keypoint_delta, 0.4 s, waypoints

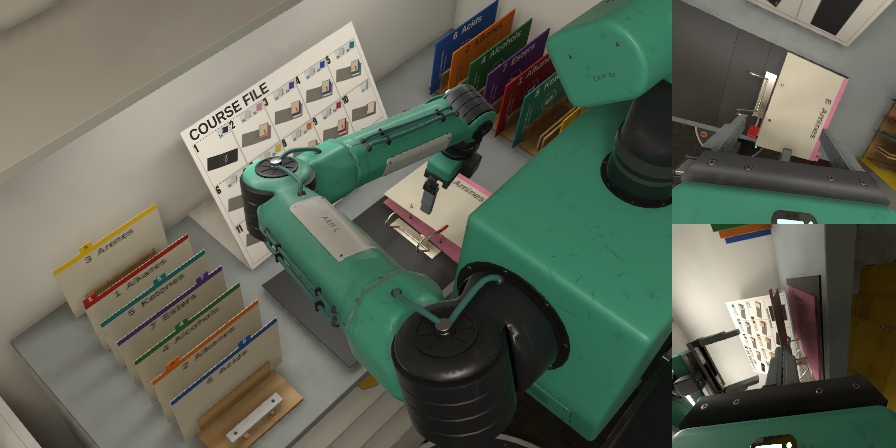R 289 1186 897, -76 9 64, 5 100 -8, 0. L 196 1096 927, -5 99 12, 58 -7 81, 110. Base. Camera 2086, 0 79 61, 100 0 0

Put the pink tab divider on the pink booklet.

R500513500500500501500500501 L500500500498501501501500499 B501500500
